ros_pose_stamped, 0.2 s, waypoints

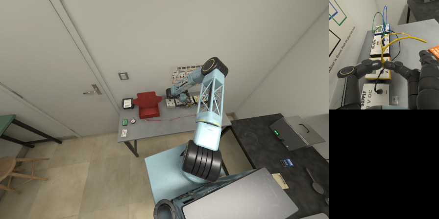R 692 -355 133, 1 -84 -54, -95 15 -26, 3, tips 0 -17 161, 30 101 174, 0 9 160, -30 99 175. Camera 9 178 1027, 56 -20 -80, -34 -94 0
pose: {position: {x: 0.6923, y: -0.3550, z: 0.1334}, orientation: {x: 0.520, y: -0.706, z: 0.390, w: 0.280}}
gripper: {position: 0.0028}
thumb: {thumb_x: 0.0000, thumb_y: -0.0173, thumb_z: 0.1605}
index: {index_x: 0.0303, index_y: 0.1008, index_z: 0.1742}
middle: {middle_x: 0.0000, middle_y: 0.0088, middle_z: 0.1604}
ring: {ring_x: -0.0303, ring_y: 0.0995, ring_z: 0.1749}

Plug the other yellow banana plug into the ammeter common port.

pose: {position: {x: 0.7027, y: -0.3825, z: 0.1211}, orientation: {x: 0.541, y: -0.686, z: 0.357, w: 0.330}}
gripper: {position: 0.0000}
thumb: {thumb_x: 0.0000, thumb_y: 0.0024, thumb_z: 0.1469}
middle: {middle_x: 0.0000, middle_y: -0.0174, middle_z: 0.1407}
ring: {ring_x: -0.0303, ring_y: 0.0992, ring_z: 0.1750}
